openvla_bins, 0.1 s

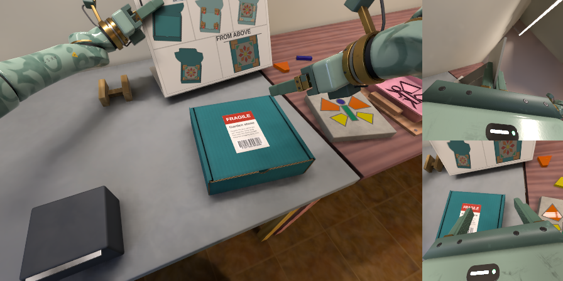R 171 -121 404, -38 -5 92, 85 -41 33, 90. L -136 -350 495, 76 -64 11, 38 31 -87, 3. Base. Head 0 52. Camera 408, 0 -61 -79

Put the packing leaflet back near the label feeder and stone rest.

128 128 128 128 128 128 209 127 126 124 129 128 128 0 128 128 128 128 128
